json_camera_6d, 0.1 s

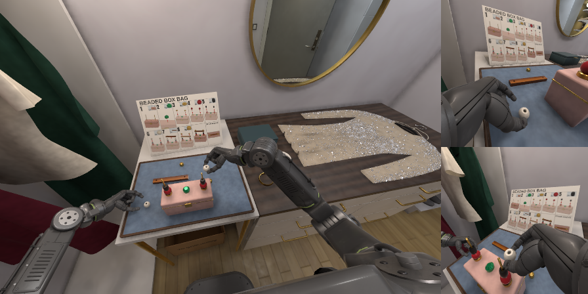R -45 71 514, -67 70 25, -42 -64 64, 11, tips 13 22 104, 13 53 105, 5 38 53, -8 34 48, -18 34 43. L -330 224 595, 74 42 52, 9 70 -71, 23, tips 13 -15 104, 12 -64 105, 5 -37 62, -8 -34 56, -18 -33 50. Base. Camera 1464, 0 -71 -71
{"right": {"position": [-0.045, 0.071, 0.514], "rotation": [-0.609, -0.322, -0.725, -0.424, -0.640, 0.640], "gripper": 0.011, "thumb": [0.013, 0.022, 0.104], "index": [0.013, 0.053, 0.105], "middle": [0.005, 0.038, 0.053], "ring": [-0.008, 0.034, 0.048], "little": [-0.018, 0.034, 0.043]}, "left": {"position": [-0.330, 0.224, 0.595], "rotation": [0.663, -0.570, -0.485, 0.089, 0.703, -0.705], "gripper": 0.023, "thumb": [0.013, -0.015, 0.104], "index": [0.012, -0.064, 0.105], "middle": [0.005, -0.037, 0.062], "ring": [-0.008, -0.034, 0.056], "little": [-0.018, -0.033, 0.050]}, "base": [0.000, 0.000, 0.000]}

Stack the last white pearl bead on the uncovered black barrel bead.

{"right": {"position": [-0.061, 0.074, 0.490], "rotation": [-0.604, -0.324, -0.728, -0.429, -0.638, 0.639], "gripper": 0.000, "thumb": [0.014, 0.034, 0.101], "index": [0.014, 0.043, 0.102], "middle": [0.005, 0.038, 0.053], "ring": [-0.008, 0.035, 0.047], "little": [-0.018, 0.034, 0.044]}, "left": {"position": [-0.335, 0.227, 0.598], "rotation": [0.667, -0.569, -0.481, 0.090, 0.703, -0.706], "gripper": 0.023, "thumb": [0.013, -0.015, 0.104], "index": [0.012, -0.064, 0.105], "middle": [0.005, -0.037, 0.062], "ring": [-0.008, -0.034, 0.055], "little": [-0.017, -0.033, 0.050]}, "base": [0.000, 0.000, 0.000]}
